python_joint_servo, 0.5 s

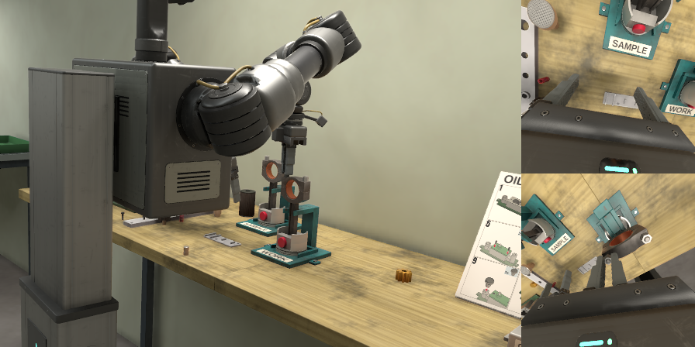R joints 117 -12 -109 78 -70 31 19, 499 70 1087, 0 0 -100, -29 -96 0, 12. L joints 111 44 -124 129 -64 -15 -5, 465 300 974, 26 1 -97, 9 -100 2, 99. Torso joints 774. Base. Camera -503 -1024 1343, 63 76 -18, 77 -63 6
right.servo_j([2.041, -0.216, -1.909, 1.370, -1.227, 0.533, 0.329])
right.gripper.move(0.012)
left.servo_j([1.941, 0.773, -2.166, 2.258, -1.114, -0.257, -0.079])
left.gripper.move(0.099)
torso.move(0.774)
base.move(0.000, 0.000, 0.000)

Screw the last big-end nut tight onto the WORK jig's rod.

right.servo_j([2.037, -0.216, -1.898, 1.366, -1.239, 0.530, 1.426])
right.gripper.move(0.009)
left.servo_j([1.943, 0.775, -2.166, 2.259, -1.115, -0.255, -0.080])
